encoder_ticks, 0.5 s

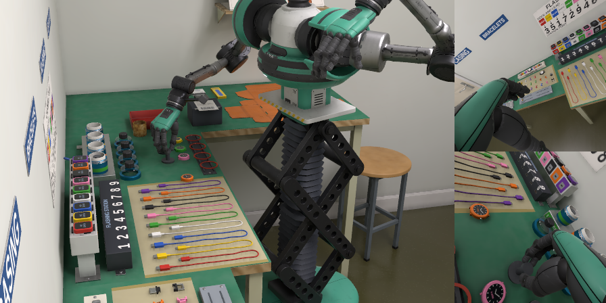R joints -14 52 -12 126 35 -53 12, 366 -219 847, 0 -1 -100, 91 43 0, 17, tips 15 29 124, 24 60 125, 7 62 125, -10 40 65, -22 40 59. L joints 97 123 -50 119 111 -92 3, 236 476 1279, 0 0 -100, -100 0 0, 96, tips 15 12 123, 21 -106 124, 4 -106 125, -13 -107 122, -28 -104 102. Torso joints 329. Base. Camera 1070 1506 1634, -44 -81 -39, -88 47 0
1886,2638,1909,3487,2443,1440,2187,17,15,29,124,24,60,125,7,62,125,-10,40,65,-22,40,59,3155,3449,1481,3405,3308,1002,2079,96,15,12,123,21,-106,124,4,-106,125,-13,-107,122,-28,-104,102,329,0,0,2048

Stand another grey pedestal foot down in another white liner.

1939,2672,1944,3524,2516,1369,2198,2,16,37,122,23,57,125,7,58,124,-10,40,61,-21,40,55,3155,3448,1481,3405,3307,1002,2079,96,15,12,123,21,-106,124,4,-106,125,-13,-107,122,-28,-104,102,329,0,0,2048
